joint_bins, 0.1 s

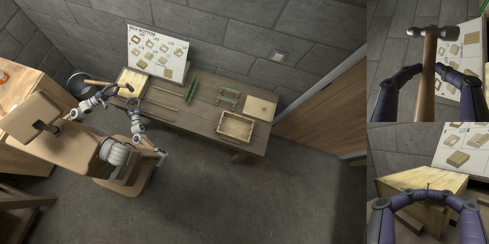R joints 17 33 -77 102 39 -3 118, 426 -70 84, 82 57 0, 57 -82 0, 0, tips 0 -7 130, 0 5 131. L joints -3 4 -40 121 3 -13 2, 405 -24 253, 77 -60 22, 14 -18 -97, 15, tips 0 18 145, 0 -14 146. Torso joints 512. Base. Camera -16 -629 1385, 29 12 -95, 35 -94 -1

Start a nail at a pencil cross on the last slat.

128 128 128 128 128 128 128 0 128 128 128 128 128 128 130 127 127 132 128 116 125 1 128 128 128 128 128 128 128 128 128 128
